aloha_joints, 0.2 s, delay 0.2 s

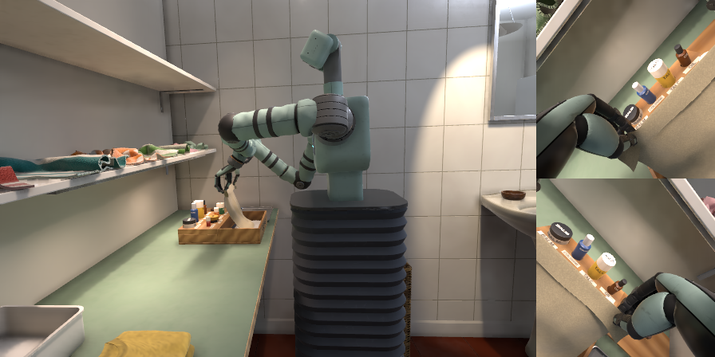R joints 15 29 10 120 69 -118 50, 445 -337 211, -1 0 -100, 100 1 -1, 0, tips 13 37 102, 16 48 105, 4 47 104. L joints 93 6 -87 81 82 -97 131, 441 -148 209, -1 0 -100, -100 0 1, 0, tips 13 -39 102, 17 -47 105, 3 -45 104. Torso joints 342. Base. Camera 118 1171 438, 11 -99 -14, -99 -10 -4
[1.623, 0.097, -1.521, 1.415, 1.423, -1.690, 2.288, 0.00, 0.013, -0.039, 0.102, 0.017, -0.047, 0.105, 0.003, -0.045, 0.104, 0.264, 0.511, 0.169, 2.088, 1.200, -2.066, 0.866, 0.00, 0.013, 0.037, 0.102, 0.016, 0.048, 0.105, 0.004, 0.047, 0.104, 0.342, 0.000, 0.000, 0.000]

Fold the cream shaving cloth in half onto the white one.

[1.699, 0.134, -1.492, 1.493, 1.546, -1.741, 2.331, 0.00, 0.017, -0.063, 0.088, 0.017, -0.028, 0.095, 0.004, -0.037, 0.100, 0.298, 0.591, 0.186, 2.160, 1.405, -2.255, 1.055, 0.00, 0.017, 0.062, 0.087, 0.017, 0.028, 0.095, 0.004, 0.039, 0.100, 0.341, 0.000, 0.000, 0.000]
